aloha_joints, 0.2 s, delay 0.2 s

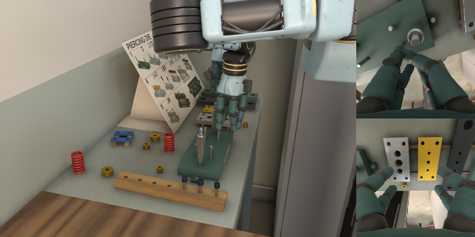R joints 92 58 -106 132 -98 79 -15, 343 -173 936, 0 0 -100, 1 -100 0, 69, tips 19 -43 131, 19 43 131, -19 43 131, -19 -43 131. L joints 86 20 -106 124 -105 79 -6, 283 12 899, 2 1 -100, -38 -92 -1, 0, tips 19 -16 126, 19 -26 141, -19 -10 139, -19 10 140. Torso joints 729. Base. Camera 166 850 1273, 28 -87 -40, -95 -30 -1
[1.494, 0.347, -1.852, 2.172, -1.829, 1.374, -0.098, 0.00, 0.019, -0.016, 0.126, 0.019, -0.026, 0.141, -0.019, -0.010, 0.139, -0.019, 0.010, 0.140, 1.614, 1.004, -1.841, 2.312, -1.715, 1.385, -0.258, 0.62, 0.019, -0.043, 0.131, 0.019, 0.043, 0.131, -0.019, 0.043, 0.131, -0.019, -0.043, 0.131, 0.729, 0.000, 0.000, 0.000]

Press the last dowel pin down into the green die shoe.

[1.498, 0.364, -1.835, 2.178, -1.799, 1.372, -0.115, 0.00, 0.019, -0.028, 0.117, 0.019, -0.003, 0.135, -0.019, -0.010, 0.139, -0.019, 0.011, 0.139, 1.615, 1.005, -1.840, 2.315, -1.714, 1.387, -0.257, 0.62, 0.019, -0.043, 0.130, 0.019, 0.043, 0.131, -0.019, 0.043, 0.131, -0.019, -0.043, 0.131, 0.729, 0.000, 0.000, 0.000]
